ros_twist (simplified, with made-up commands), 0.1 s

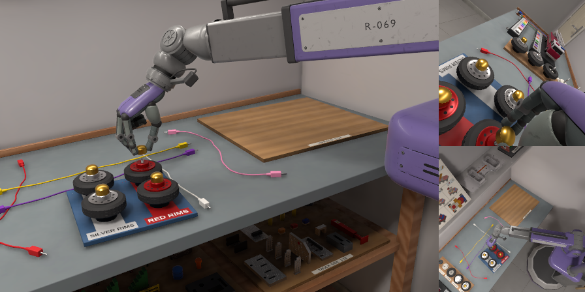R 626 341 101, 0 0 -100, 14 99 0, 18, tips 15 30 122, 24 63 123, 7 63 123, -8 30 69, -17 31 62. Base. Camera -196 693 447, 77 -52 -37, -57 -82 -3

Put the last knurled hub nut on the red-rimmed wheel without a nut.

twist: {linear: {x: 0.005, y: -0.009, z: -0.003}, angular: {x: 0.00, y: 0.00, z: 0.00}}
gripper: {position: 0.002}
thumb: {thumb_x: 0.001, thumb_y: 0.044, thumb_z: -0.012}
index: {index_x: 0.002, index_y: -0.035, index_z: -0.002}
middle: {middle_x: 0.000, middle_y: -0.037, middle_z: -0.009}
ring: {ring_x: 0.000, ring_y: 0.000, ring_z: 0.000}
little: {little_x: 0.000, little_y: 0.000, little_z: -0.014}
cmd_vel: {linear: {x: 0.000, y: 0.000}, angular: {z: 0.00}}
